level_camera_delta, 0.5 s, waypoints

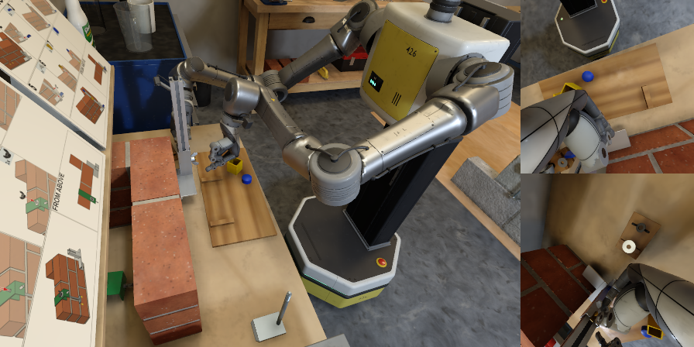R -194 595 738, 31 2 -95, -21 98 -5, 6, tips 16 33 135, 17 63 136, 7 48 68, -11 47 60. L -95 606 633, -68 56 -48, -44 -83 -34, 0, tips 23 -48 87, 19 -51 134, 6 -47 81, -11 -43 71. Base. Camera 732, 6 70 71, 100 -9 0

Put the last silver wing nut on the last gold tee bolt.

R501499491496502507494t500512497i502488496m500500500r500499500 L500500500500500500500t500501501i500499500m500500500r500500500 B500500500
